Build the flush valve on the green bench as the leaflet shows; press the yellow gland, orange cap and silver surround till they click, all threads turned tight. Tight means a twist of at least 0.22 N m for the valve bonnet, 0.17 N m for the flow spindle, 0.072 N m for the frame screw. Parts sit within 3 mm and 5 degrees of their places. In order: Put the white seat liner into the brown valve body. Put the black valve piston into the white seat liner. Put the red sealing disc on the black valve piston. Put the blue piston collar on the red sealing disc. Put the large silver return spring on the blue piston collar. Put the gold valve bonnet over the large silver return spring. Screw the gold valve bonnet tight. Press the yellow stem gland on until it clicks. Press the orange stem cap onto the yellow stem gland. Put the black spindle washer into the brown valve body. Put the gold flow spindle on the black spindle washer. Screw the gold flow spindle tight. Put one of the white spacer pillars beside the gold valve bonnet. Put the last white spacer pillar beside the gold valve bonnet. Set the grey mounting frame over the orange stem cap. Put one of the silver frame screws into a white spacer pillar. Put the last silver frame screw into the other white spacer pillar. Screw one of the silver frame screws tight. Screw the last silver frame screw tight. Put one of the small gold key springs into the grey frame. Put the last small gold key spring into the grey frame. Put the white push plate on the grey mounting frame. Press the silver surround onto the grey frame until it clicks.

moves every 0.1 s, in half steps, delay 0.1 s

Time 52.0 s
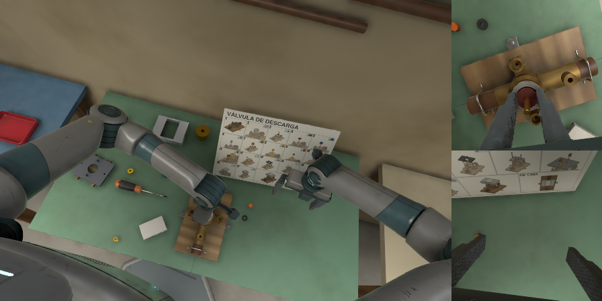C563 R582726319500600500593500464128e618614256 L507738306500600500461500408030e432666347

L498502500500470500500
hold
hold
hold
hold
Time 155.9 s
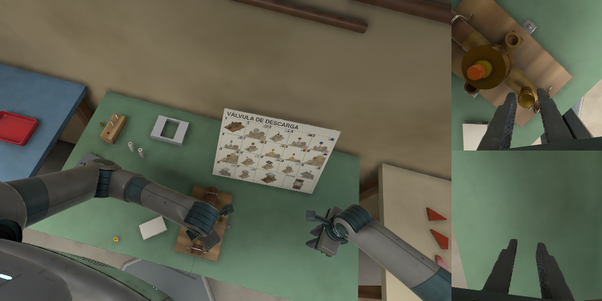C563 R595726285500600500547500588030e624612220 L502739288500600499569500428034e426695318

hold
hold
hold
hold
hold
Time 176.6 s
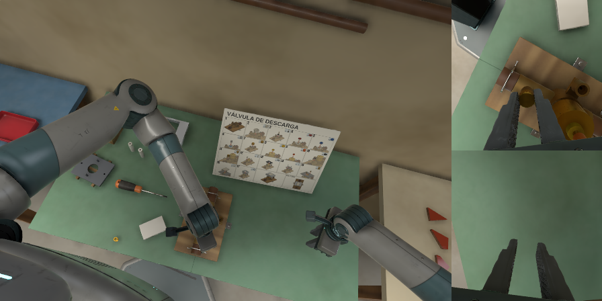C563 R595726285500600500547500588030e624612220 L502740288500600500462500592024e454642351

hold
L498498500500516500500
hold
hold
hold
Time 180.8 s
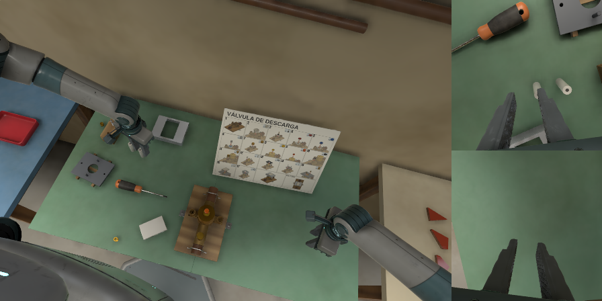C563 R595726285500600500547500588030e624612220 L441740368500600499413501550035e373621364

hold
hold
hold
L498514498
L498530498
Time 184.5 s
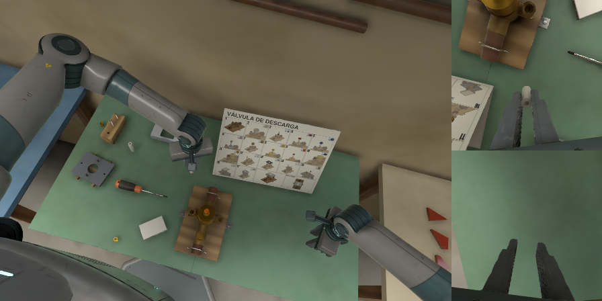C563 R595726285500600500547500588030e624613220 L493727344500600500404500473015e418628367

L581474395502450500500
L571472387500450498500
L563474383500450498500
L557480380500452498500
L554492385500454500500
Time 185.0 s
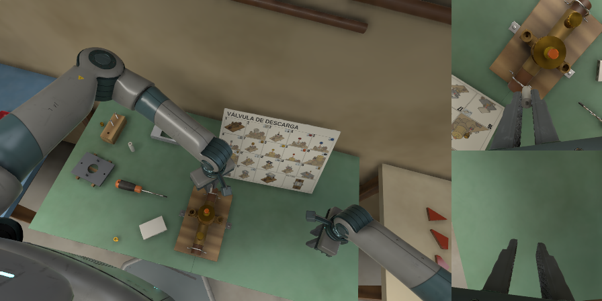C563 R595726285500600500547500588030e624613220 L510722324500600500419500442015e438631362

L544508404498462500500
L531524427498472500500
L520538452500482500500
L511546469500488498500
L504550483
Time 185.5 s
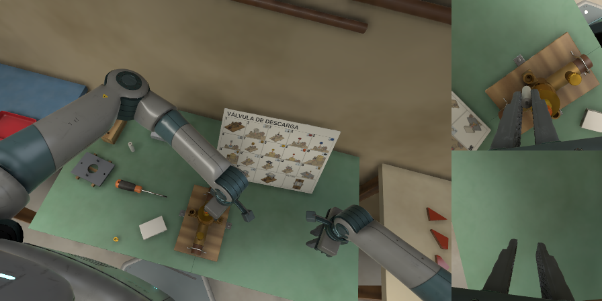C563 R595726285500600500547500588030e624613220 L518724306499600500436499423015e451639354

L502548489500496498500
L501534494
hold
hold
hold
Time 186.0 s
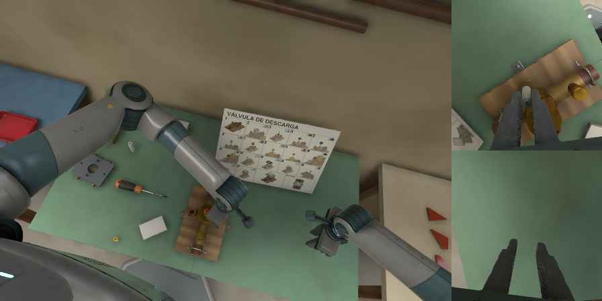C563 R595726285500600500547500588030e624613220 L519733304500600500438500421015e452645351

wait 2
L494498499500500502500
hold
L494502501
L496504501500498502500
L496506501500486500500
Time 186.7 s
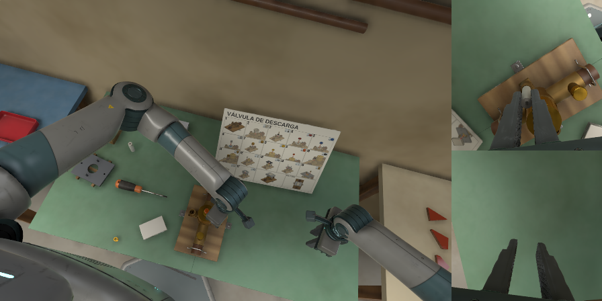C563 R595726285500600500547500588030e624613220 L519733304499600500438499421015e452645351

L498504498500472500500
L497502497502462500500e497510497
L497500497502458500500
L497500497500458500500
L500502498500456500500
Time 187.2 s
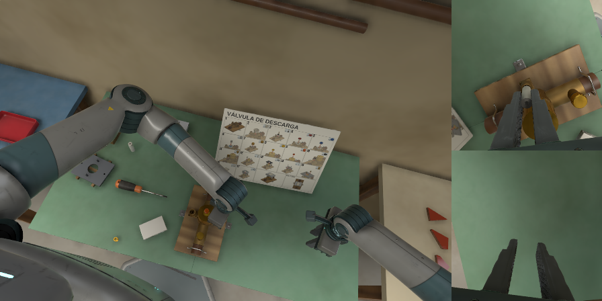C563 R595726285500600500547500588030e624612220 L519734304499600500453500412015e451647350

L498502500500456500500
L498504500500456500500
L496504501500456498500
L496504499500458500500
L496504499500470500500
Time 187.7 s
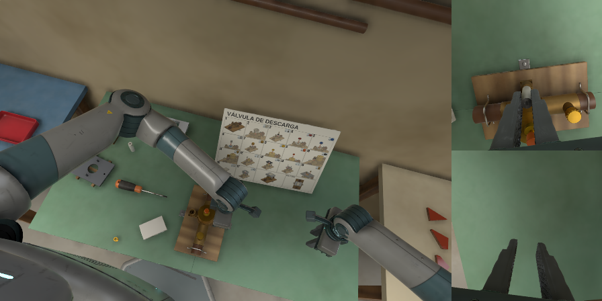C563 R595726285500600500547500588030e624613220 L519735304499600500481499402015e450651349

L496508499
hold
hold
hold
hold
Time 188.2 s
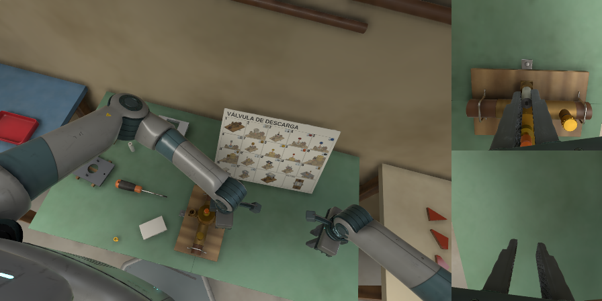C563 R595726285500600500547500588030e624612220 L519736304499600499494499400015e449653348

L498500500502500500510
hold
hold
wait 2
L498498498
L498482498
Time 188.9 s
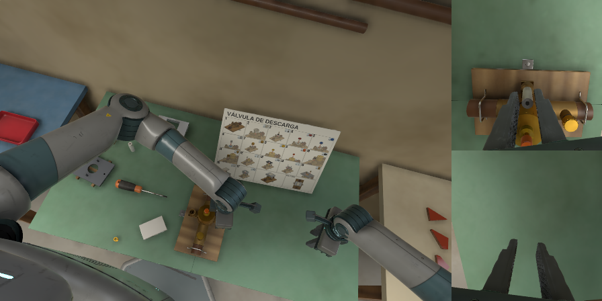C563 R595726285500600500547500588030e624612220 L519736304499600500494500400025e449653348

L497458497
L491426504
L478398513e490440535
L454400533
L425428556
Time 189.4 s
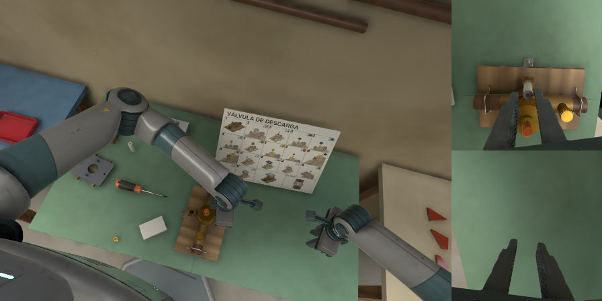C563 R595726285500600500547500588030e624612220 L518727304499600500494500400025e448648351

L400468574
L386500586
L381518589
L381528589
L381532589e360486524
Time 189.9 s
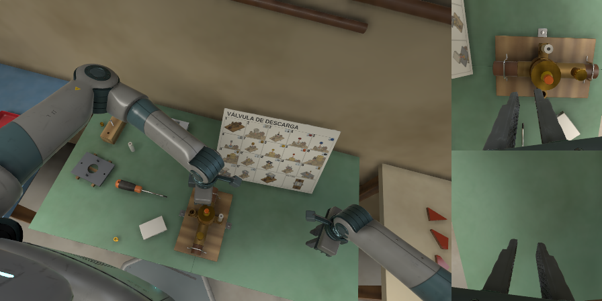C563 R595726286500600500547500588030e624613220 L501720319500600500494500400025e428642361

L381532591
L379532591
L379532591
L379532591500498500511
L379532591
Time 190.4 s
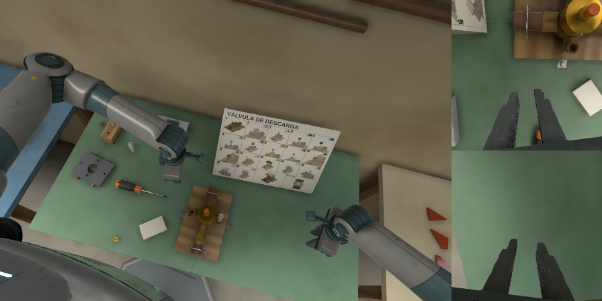C563 R595726285500600500547500588030e624612220 L478727337499600500494500400025e400639365

L379532591e379478485
L379532591e389476480
L381532591e399476478
L381532591e404478475
L381532591
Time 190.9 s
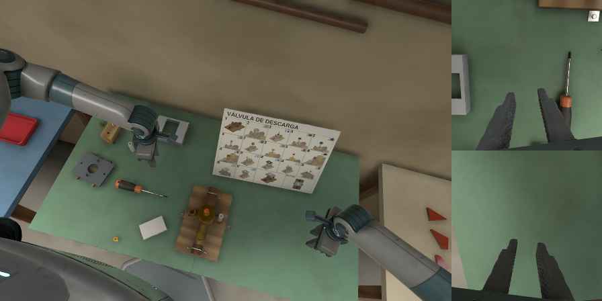C563 R595726285500600500547500588030e624612220 L454733356499600499495499400036e375635362

L381530591
L392528582
L408524566
L435516546
L463508525
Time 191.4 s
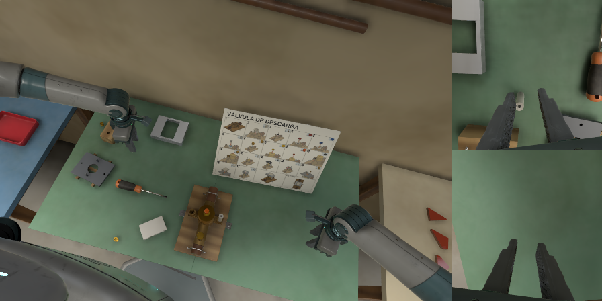C563 R595726285500600500547500588030e624612220 L433740373499600499495499400036e360632356

hold
hold
L498498500
hold
hold
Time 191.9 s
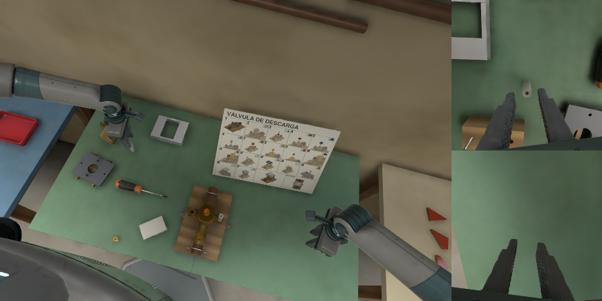C563 R595726285500600500547500588030e624612220 L428741377499600500495500400036e357632355

L500514498
L500530498
L500544498
L500546498
L498542498e515520501
L498532498e513514501
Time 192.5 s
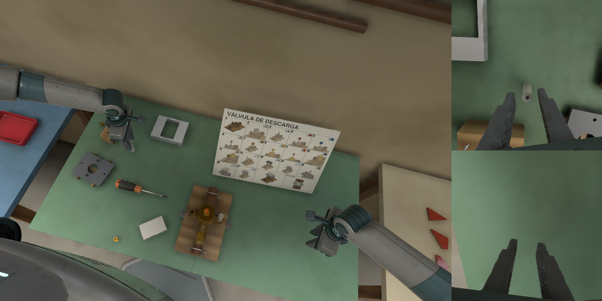C563 R595726285500600500547500588030e624612220 L428746377499600500495499400036e359635355

L498520498e509508502
Le507502503
L500504498
L500500498
hold
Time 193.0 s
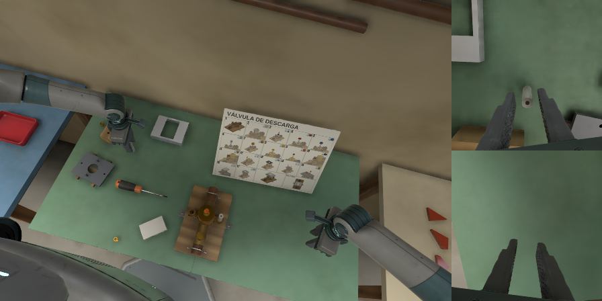C563 R595726285500600500547500588030e624612220 L428751377499600500495500400036e360637355

L498498498502500500464
hold
hold
hold
hold
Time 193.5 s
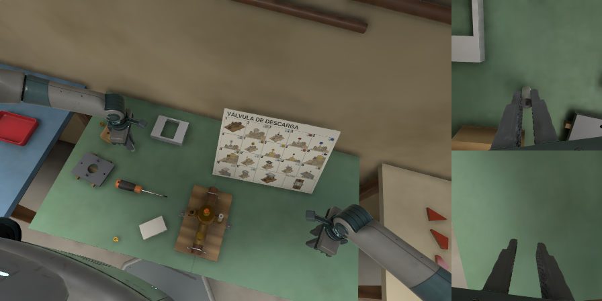C563 R595726285500600500547500588030e624612220 L428751377500600501495501400014e360637355

hold
L508482490
L519466477
L545458453
L568462429
L587468412498502500500
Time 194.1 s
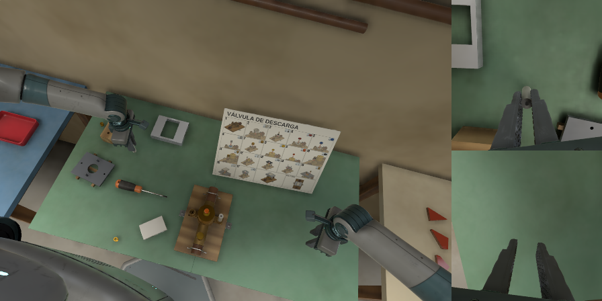C563 R594726285501600500547500588030e624612220 L432747372500600501495501400014e360636355

L595470402
L598472400e573520522
L598474398e579520523
L598474398
L596474398
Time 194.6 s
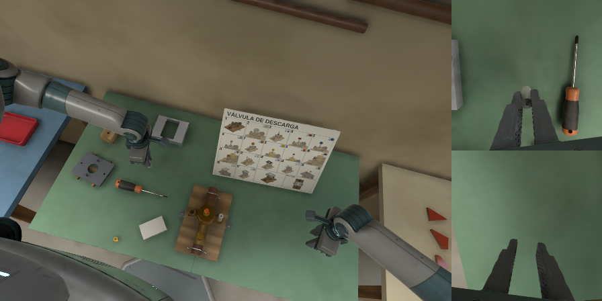C563 R595726285500600500547500588030e624612220 L451741353499600500494500400014e372639359

L596472398
L596472398
L598472400500500498500
L598472400e619528501
L598472400e625524498
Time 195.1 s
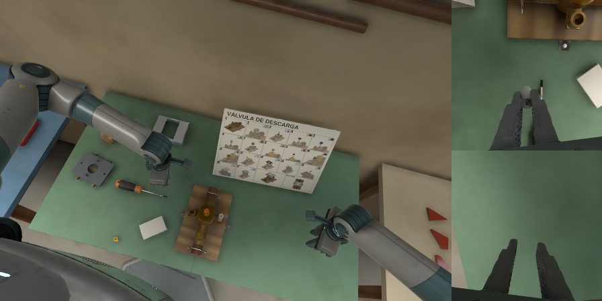C563 R595726285500600500547500588030e624612220 L471736333499600500495500400014e392645361

L596474400
L592474401
L586478409
L565492428
L546506450
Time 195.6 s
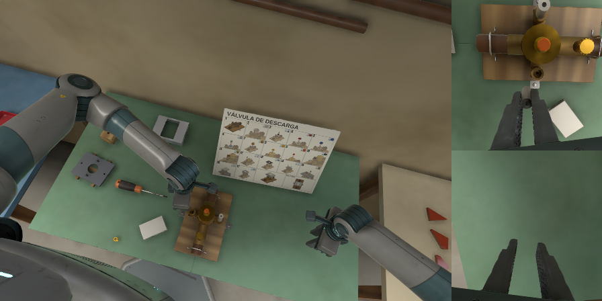C563 R595726285500600500547500588030e624612220 L489731314500600500494500400014e416651359

L524512472
hold
hold
hold
L498498498
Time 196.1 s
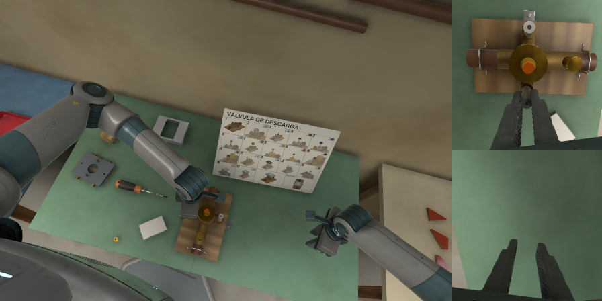C563 R595726285500600500547500588030e624612220 L494733310500600500495500400014e424654357

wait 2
L498502498
L496506499500502502500
L496506499500514502500
L498504498500526500500
L498502498500536500500
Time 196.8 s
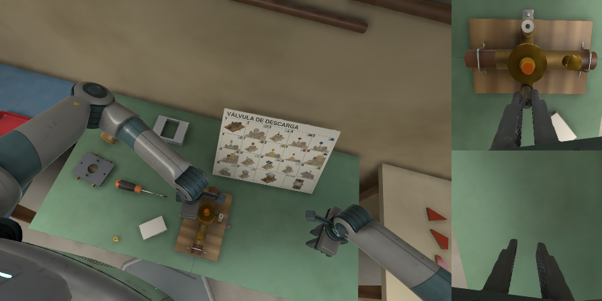C563 R595726285500600500547500588030e624612220 L494734310499600500491500400014e425654356

L497502497500542500500
L498500498500544500500
L500500500500544500500
L498500500500544500500
L498502500500544500500e512474509
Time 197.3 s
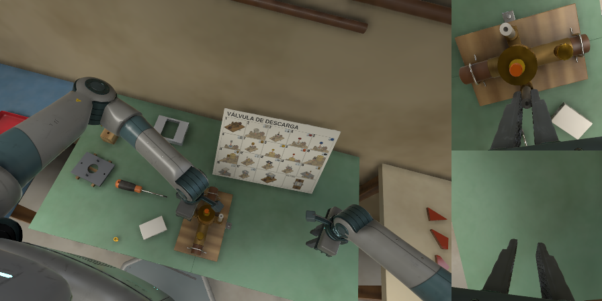C563 R595726285500600500547500588030e624612220 L494734309499600500463500407014e427651358

L496500501500544500500
L496502499500542500500
L498504498500530498500
L498508498
hold
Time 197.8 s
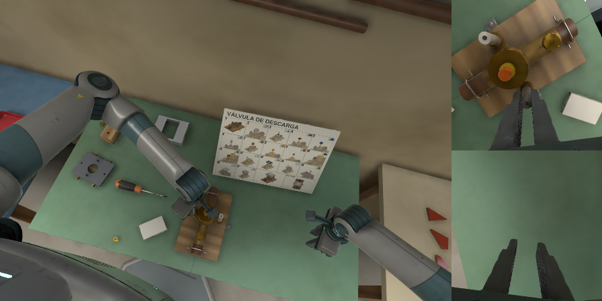C563 R595726285500600500547500588030e624612220 L494735310499600500440500420014e429647359

hold
hold
hold
L498500498500500500511
hold
L498498498
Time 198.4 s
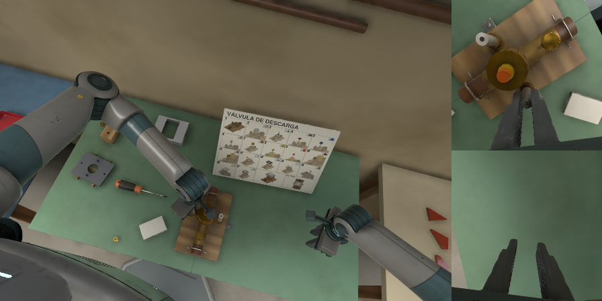C563 R595726285500600500547500588030e624612220 L494736310500600500438500421025e429647359

hold
L498484498
L498460498
L482450510
L449456530500496498500
L416478552500494500500
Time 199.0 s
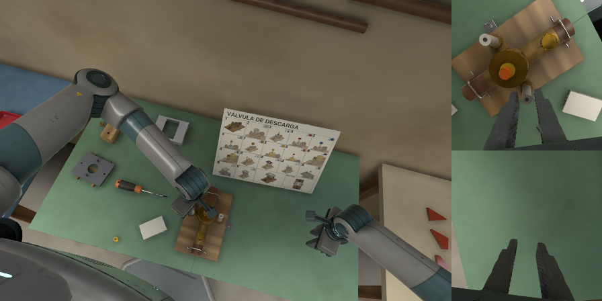C563 R595726285500600500547500588030e624612220 L494732310500600500438500421025e428644360

L390500568500490500500
L380516575500490500500e360478518
L376526578500490500500e355478511
L374528578500490500500e356478500
L373528574500490500500e355476492
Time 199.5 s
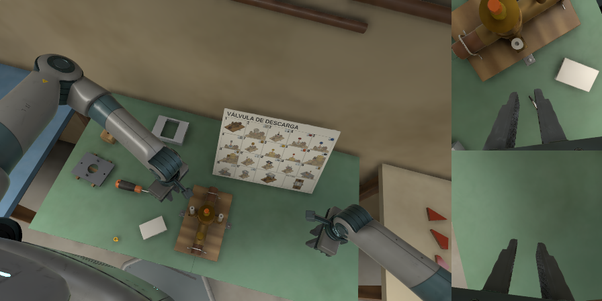C563 R594726286500600500547500588030e624612220 L474731323500600500443500418025e405640364

L370526569500490500500
L367526565500490500500
L362526560502492500540
L361528555502492500540
L357528547502490500540
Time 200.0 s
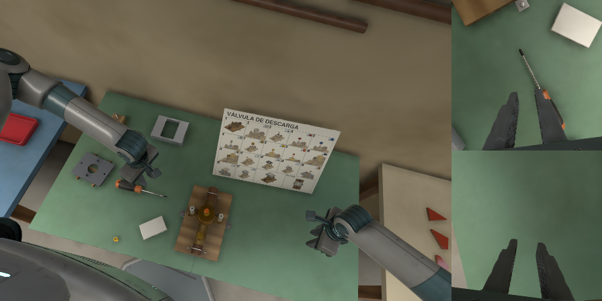C563 R595726285500600500547500588030e624612220 L449737337500600500448500414039e375635361

L356528541500490502540e376470451
L354526535500490502540e381468445
L356526533500490500519e390468441
L355526531500490500500e393470436
L357526531500490500500e403470436
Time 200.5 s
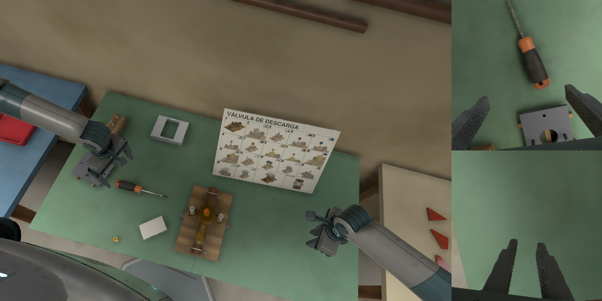C563 R595726285500600500547500588030e624612220 L421743346500600500454500411120e349630351

L368524526500492500500
L390518521502492500500
L421514514
hold
hold
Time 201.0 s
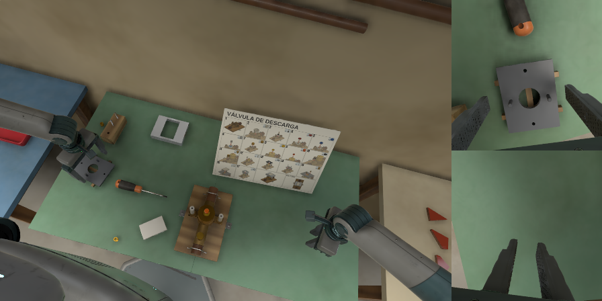C563 R594726285501600500547500588030e624612220 L397747351501600500459500409120e333625340

hold
L498498498
hold
hold
L498520500
L498540500
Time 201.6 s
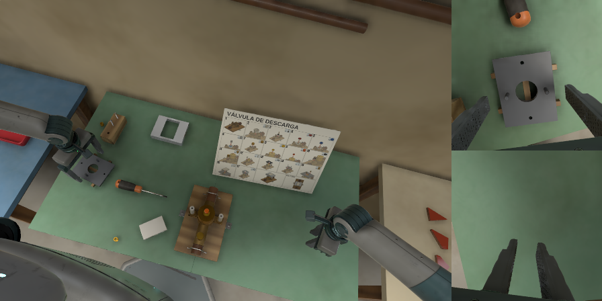C563 R594726285500600500547500588030e624612220 L394748352500600500460501409120e331624338

L500550500498500500500
L500546500
L500530498
hold
hold
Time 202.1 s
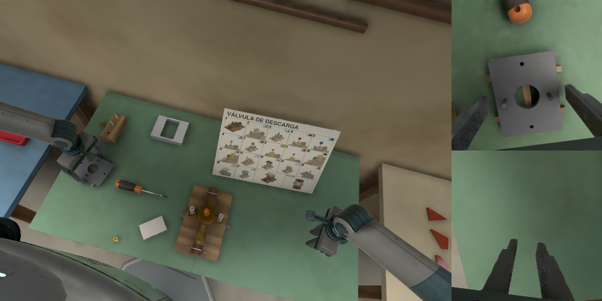C563 R595726286500600500547500588030e624612220 L394756352500600499460500408120e335629340

hold
hold
L500500498500500502460
L500500498500500502460
L500498498500500500460
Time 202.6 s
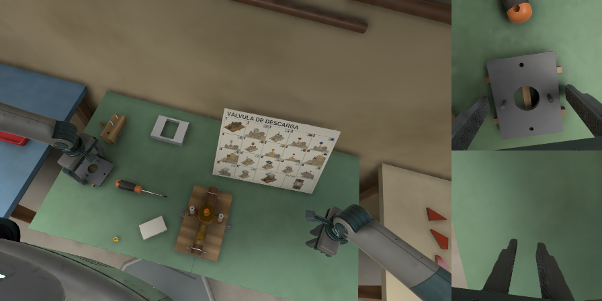C563 R594726285501600500547500588030e624612220 L394757352500600500460500408108e335629340

L500498498500500500490
L500498498500500500490
L498498500500500500490
hold
hold
L500498498
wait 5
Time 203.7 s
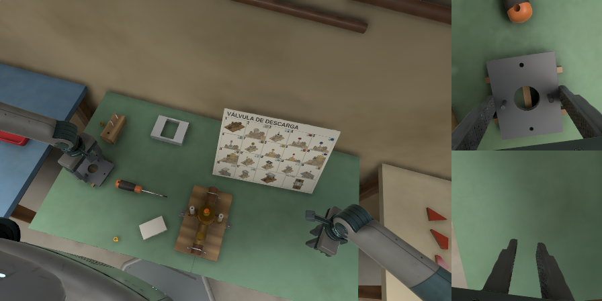C563 R594726285501600500547500588030e624612220 L394757352500600500460499408099e335629341

hold
hold
L502498498
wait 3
L503474497502500500500
L515448493
L546432479502498500500e505478511
L582430465500496500500e529490530
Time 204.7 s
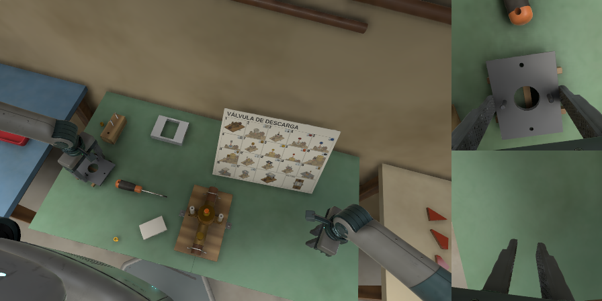C563 R594726286501600500547500588030e624612220 L395754352500600500460500408099e334628340

L612440454500494500500e558506548
L628448448
L635454444498494500500
L636458442500494500500
L636458440500494500500
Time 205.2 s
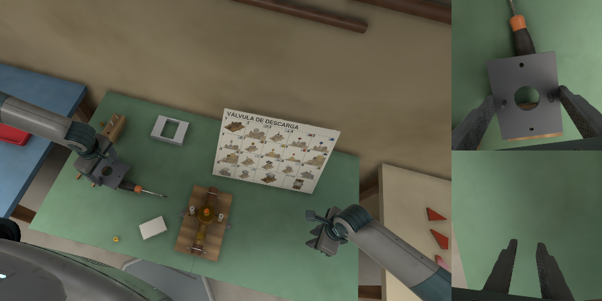C563 R595726286500600500547500588030e624612220 L416742344500600500463500407099e344629348

L636458440500494500500e624536558
L636458442500494498500e634530555
L637460444500494498500e643528549
L637460444500494498500e647526542
L635460442500494500500e654524535
